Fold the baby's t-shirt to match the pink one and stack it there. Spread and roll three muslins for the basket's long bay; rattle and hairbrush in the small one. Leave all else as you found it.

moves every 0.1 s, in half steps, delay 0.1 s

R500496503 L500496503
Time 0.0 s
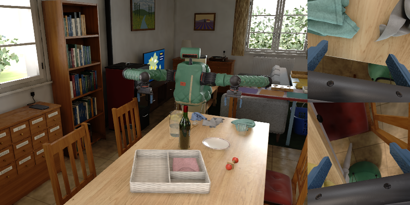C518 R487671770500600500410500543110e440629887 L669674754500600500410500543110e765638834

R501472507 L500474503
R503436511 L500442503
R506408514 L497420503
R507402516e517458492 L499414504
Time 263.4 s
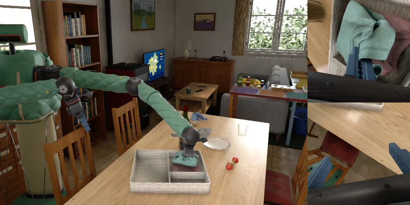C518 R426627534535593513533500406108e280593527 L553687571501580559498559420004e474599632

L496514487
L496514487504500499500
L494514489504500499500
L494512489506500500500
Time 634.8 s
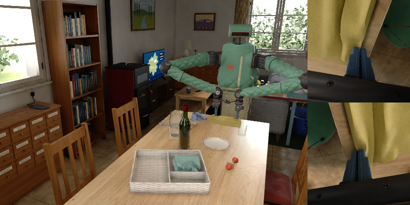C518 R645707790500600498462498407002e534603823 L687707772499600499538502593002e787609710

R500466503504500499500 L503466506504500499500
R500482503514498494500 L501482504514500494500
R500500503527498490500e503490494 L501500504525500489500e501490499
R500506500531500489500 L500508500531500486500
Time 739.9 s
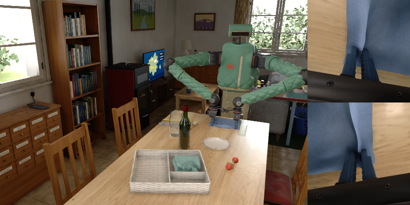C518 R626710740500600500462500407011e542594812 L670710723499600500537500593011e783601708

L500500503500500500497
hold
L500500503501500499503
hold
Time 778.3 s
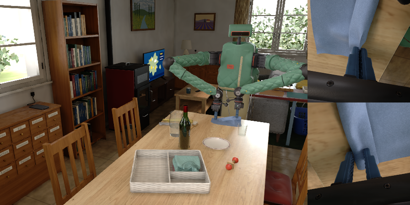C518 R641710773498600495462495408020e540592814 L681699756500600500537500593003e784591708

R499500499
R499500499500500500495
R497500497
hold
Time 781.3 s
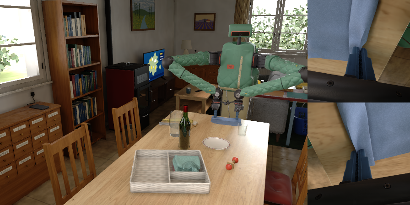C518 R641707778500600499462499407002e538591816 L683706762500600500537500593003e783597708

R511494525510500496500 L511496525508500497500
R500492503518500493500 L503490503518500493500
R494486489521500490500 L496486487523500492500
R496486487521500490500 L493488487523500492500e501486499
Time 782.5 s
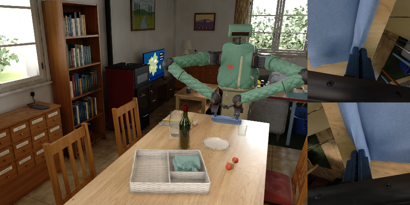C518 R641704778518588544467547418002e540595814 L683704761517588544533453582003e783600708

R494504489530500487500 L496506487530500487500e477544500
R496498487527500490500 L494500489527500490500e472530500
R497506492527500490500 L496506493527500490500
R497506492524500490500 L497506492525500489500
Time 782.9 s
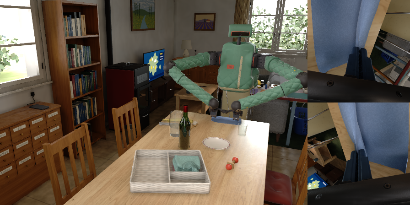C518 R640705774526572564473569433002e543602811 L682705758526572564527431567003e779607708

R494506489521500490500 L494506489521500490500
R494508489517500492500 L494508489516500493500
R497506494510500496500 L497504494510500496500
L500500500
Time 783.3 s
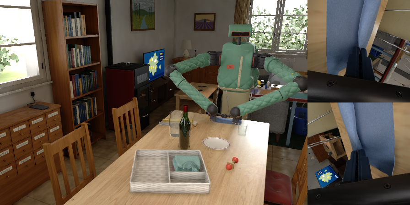C518 R639707772531559575478581446002e545609808 L680707755530559575522419555003e775614709

hold
hold
R500496503500500500506
R500496503500500500511
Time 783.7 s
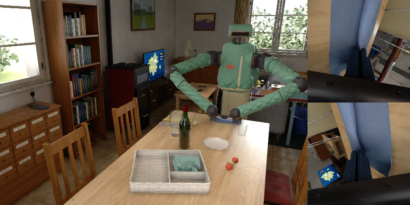C518 R639707772531558576478582447002e546610808 L680707755531557576522418553003e775615709

R500494503
R500494503499500501513
R499492496e508496489
R496490487496500501504
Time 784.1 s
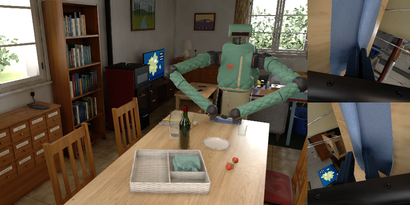C518 R639706772531558576478582447018e546609808 L680707755531557576522418553003e775615709

R493488482489500506500
R493490484480500508503
R496488493473500510500
R500486503469500511500e490462507
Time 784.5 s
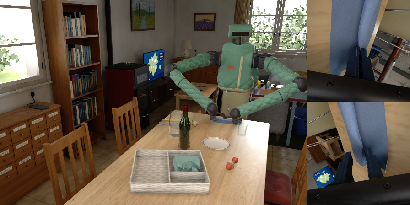C518 R637705768529565571475576440025e545605808 L680707755531557576522418553003e775615709

R503486506467500513500e489460508 Le489504500
R503484506466500514505e490460510
R501484504466500514500 Le489502500
R501488507466500514500e492468511
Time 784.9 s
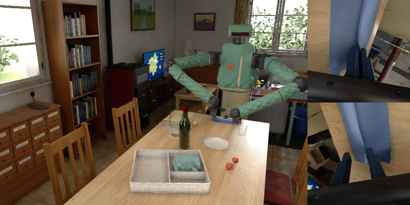C518 R637702769522582553469558424030e542595811 L680707755530558576522418553003e775614709

R503490511467500513500
R506502520470500513500
R508500520470500513500
R508500520470500513500 L501496501500500500510
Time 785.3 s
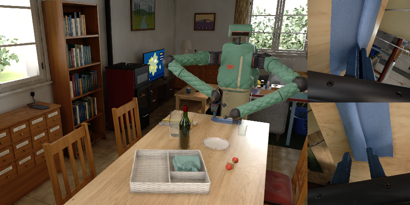C518 R638701770514593535465537414030e539588815 L680707755531557576522418553003e775614709

R508500520470500513500e501482499 L501496501500500500505
R510500521469500511500 L501494504500500500510
R508500523470500513500 L501494504
R507498518472500511500 L501494501500500500510
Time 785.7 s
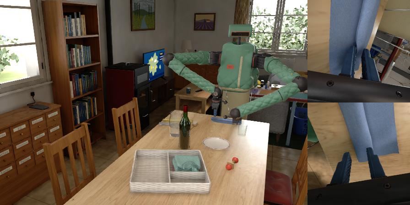C518 R640702774505599513463514408030e539584815 L680707755531557576522418553013e775614709

R506502511482500507500 L497492494497500500500
R503508506 L494492486494500503504
R500510503 L492490483489500506500
R500508503 L493490484482500507500
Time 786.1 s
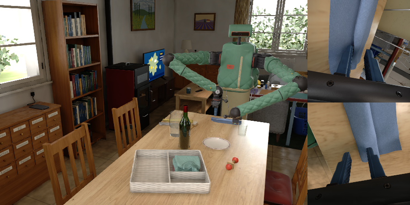C518 R641703777499600497462496408030e539585815 L680706753530559575522419555022e775613709

L497486494473500510500e504466496
L501486501469500511505e510458496
L503486506466500514500
L503486506466500514503
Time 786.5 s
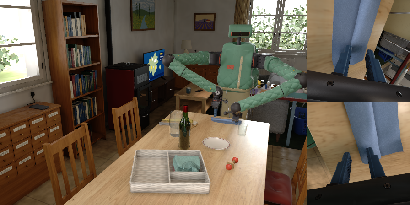C518 R641704777499600497462496408030e539586815 L679704751526571565527430566027e777606708

L503484506467500513500
R500500500 L503486506467500513500
L504492510467500513500e506470500
L507498518469500511500e501472499
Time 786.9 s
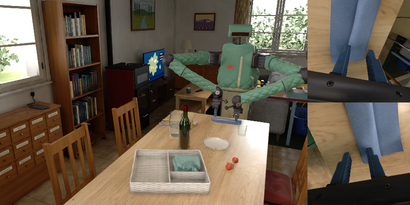C518 R641704777499600497462496408030e539586815 L679701752517589543533454582030e782598708

Re506500494 L507500521467500513500
L508502523467500513500
L507498518470500513500
L510502521472500511500
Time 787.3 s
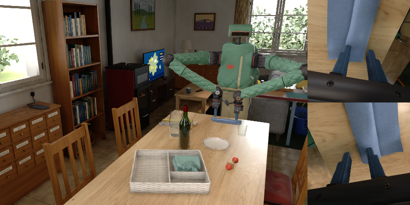C518 R641704777499600497462496408030e540585815 L681701756509597521536478590030e783591708

L508498520470500513500
L508498520472500511500
L504498513482500507500
hold
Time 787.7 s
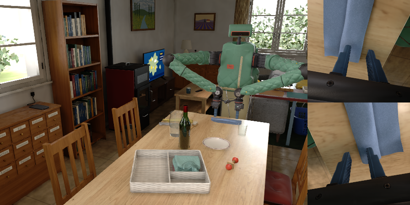C518 R641704777499600497462497408030e540585815 L683702760500600500537501593030e783591708

hold
hold
L500512503
L500524503
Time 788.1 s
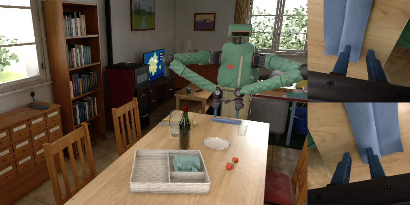C518 R641704777499600497462497408030e540585815 L683702760498600496537504593030e782591708

L501530501501500499500
L500530500
L501524501
L501514501500502500496
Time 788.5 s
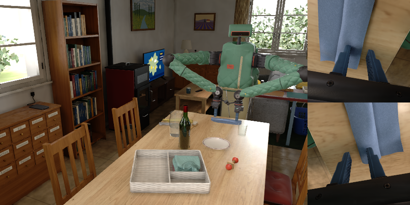C518 R641704777499600497462497408030e540585815 L683708760499600497537503593030e781596708

L500506500
L499504499500500500492
L499504499
L500502497501500499495
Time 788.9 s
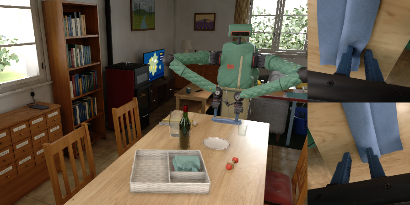C518 R641704777499600497462496408030e540585815 L682710760499600497538503593022e781597708

hold
L499502499501500501496
L499502499
L500502497500500500496
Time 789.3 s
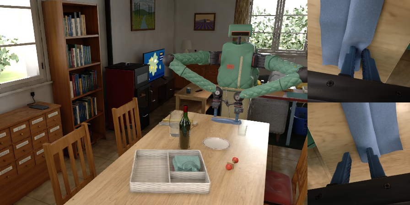C518 R641704777499600497462497408030e540585815 L682710759499600497538503593013e781597708

L500502497
L500502497501500499497
L499502496
L499502496500500500495
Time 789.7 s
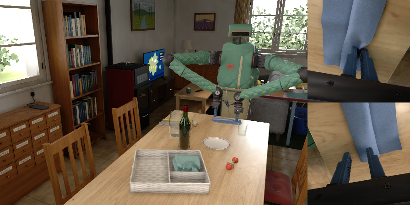C518 R641704777499600497462497408030e540585815 L682710758499600498538503593009e781597708

L499502499500500500495
L499502499
hold
L500500500
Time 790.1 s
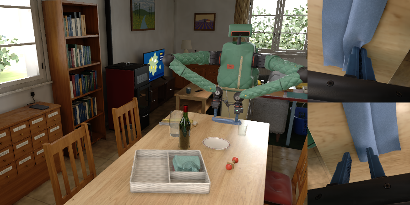C518 R641704777499600497462497408030e540585815 L681710757499600498538502593003e781596708

L501492501e496490499
L501486501e496486499
L500486503e497494500
hold
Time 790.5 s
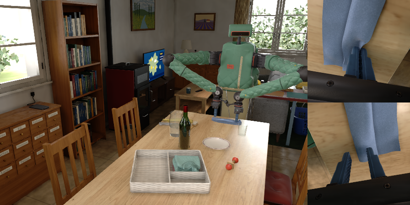C518 R641704777499600497462497408030e540585815 L681709757499600498538502593002e781595708

hold
hold
hold
R504506501499500501503
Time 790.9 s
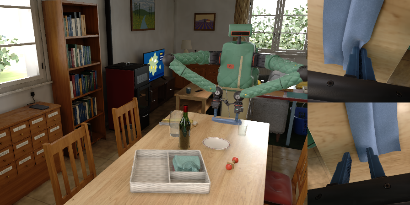C518 R641704777499600497462496408030e540585814 L681708757499600498538502593002e781594708

R507516499
R508520497497498500500
R508518497
R504514501499500501500
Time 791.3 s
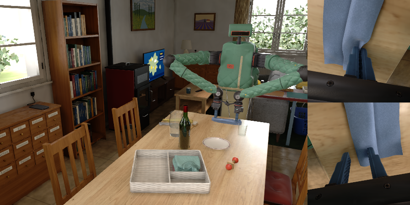C518 R642707776498600496462495407033e541588813 L681708757499600498538502593002e781594708

R501512501499500501495
R500506500
R499502499500500500492
R499502499
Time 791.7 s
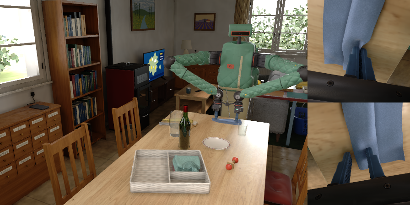C518 R642710776498600495463494407028e541590812 L681708757499600498538502593002e781594708

R499500499500500500495
R497500497
R497502497501500499495
R497502497
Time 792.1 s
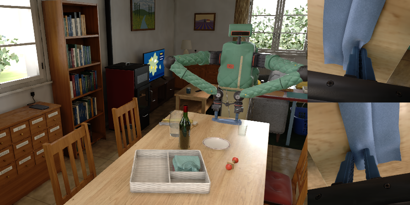C518 R642710775498600495463494407019e541590812 L681708757499600498538502593002e781594708

R499502496500500500494
R499502496
R496502496500502500496
R496502496
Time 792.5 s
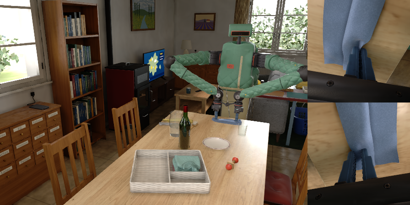C518 R642710774498600495463495407012e542589812 L681708757499600498538502593002e781594708

R499504496
R499504496
R497502497
hold
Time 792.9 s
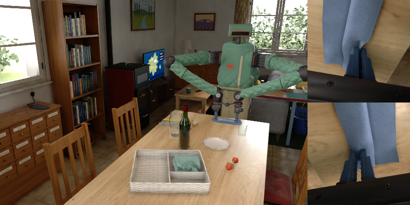C518 R641710773498600495462495408009e541589812 L681708757499600498538502593002e781594708

R500500500
R500494503501500499500
R501488504504500499500
R501488504504500499495
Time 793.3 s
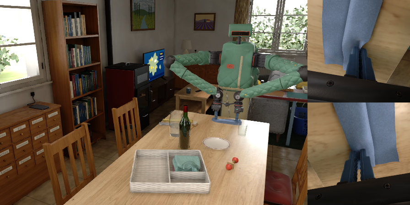C518 R641709773498600496462496408006e541589812 L681708757499600498538502593002e781594708

hold
hold
hold
hold
hold
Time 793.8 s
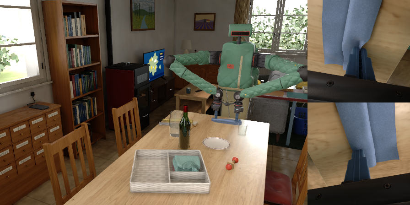C518 R641708773499600498462498407000e541588812 L681708757499600498538502593002e781594708

R500480500497500500500e501482499 L500486500
R500462500497500500509e500474503 L500476500
R501466504 L500476500
R503484508499500501516 L500482500
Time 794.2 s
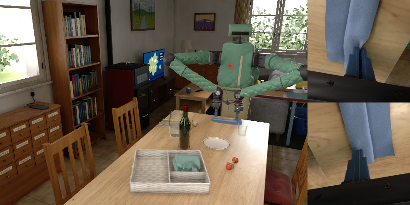C518 R641703773499600497462496408005e541584813 L681705757499600498538502593002e781593708

R503492508 L499484499
R503492508499500501509 L499484499
R503492508 L500484500
R503492508499500501508 L500484500
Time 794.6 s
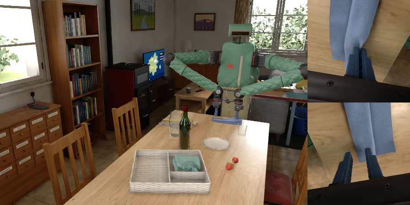C518 R642702774498600496462495408025e541583813 L681702756499600498538502593002e782591708

R503492508 L499484501
R503492508 L499486501
L501490501
R501496504
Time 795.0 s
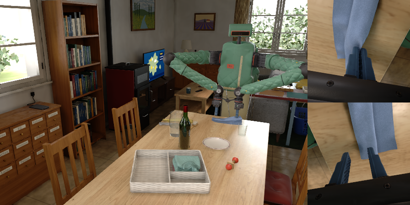C518 R642700776498600495462495408033e541583813 L681699756499600498538502593002e783589708

hold
hold
R500512497
R501526493
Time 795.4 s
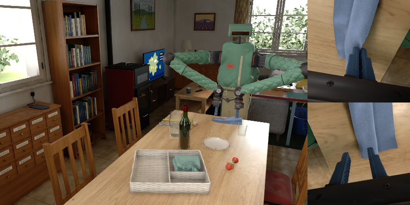C518 R642700776498600495462495408033e541583813 L681699756499600498538502593002e783589708

R503534492
R503534492
R501528496
R500518500499500499495 L500498503
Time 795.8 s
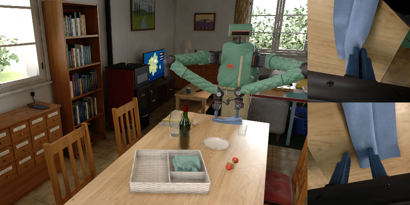C518 R643707774498600496462495408033e542588811 L681699756499600498538502593002e783589708

R500508500
R499502499500500500495
R499500496e504494493
R499500496500500500495
